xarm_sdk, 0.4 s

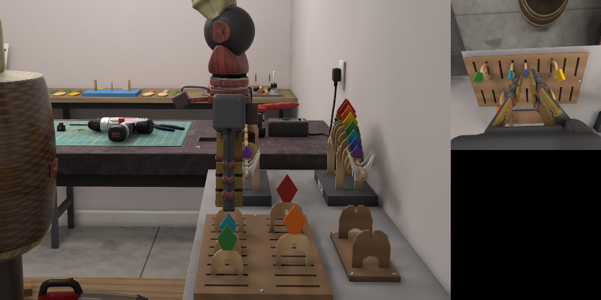R 550 -222 88, 0 0 -100, 3 100 0, 18. Camera 527 -1311 382, 2 98 -19, 100 -2 0
arm.set_servo_cartesian([550.5, -222.2, 88.2, 180.0, 0.0, 178.2])
arm.set_gripper_position(116)

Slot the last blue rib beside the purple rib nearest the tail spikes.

arm.set_servo_cartesian([550.8, -222.0, 58.7, 179.9, -0.1, 178.2])
